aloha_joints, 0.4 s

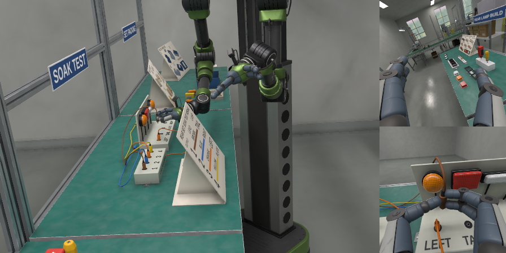R joints -41 -40 105 80 50 30, 341 -287 946, 64 -75 -16, -75 -66 4, 5, tips 0 -11 128, 12 12 130, -12 11 131. L joints 31 0 131 34 -68 46, 572 463 1253, 81 58 -7, 50 -75 -43, 126, tips 0 75 145, 12 -74 147, -12 -74 147. Torso joints 734. Base. Camera 1475 1314 1556, -61 -73 -32, -75 66 -9
[0.547, 0.004, 2.292, 0.600, -1.194, 0.800, 1.00, 0.000, 0.075, 0.145, 0.012, -0.074, 0.147, -0.012, -0.074, 0.147, -0.716, -0.694, 1.834, 1.401, 0.875, 0.515, 0.04, 0.000, -0.011, 0.128, 0.012, 0.012, 0.130, -0.012, 0.011, 0.131, 0.734, 0.000, 0.000, 0.000]

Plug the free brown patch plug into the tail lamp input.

[0.546, 0.004, 2.292, 0.599, -1.193, 0.801, 1.00, 0.000, 0.075, 0.145, 0.012, -0.074, 0.147, -0.012, -0.074, 0.147, -0.641, -0.671, 1.626, 1.369, 0.924, 0.619, 0.00, 0.000, 0.006, 0.116, 0.012, -0.004, 0.119, -0.012, -0.005, 0.119, 0.734, 0.000, 0.000, 0.000]
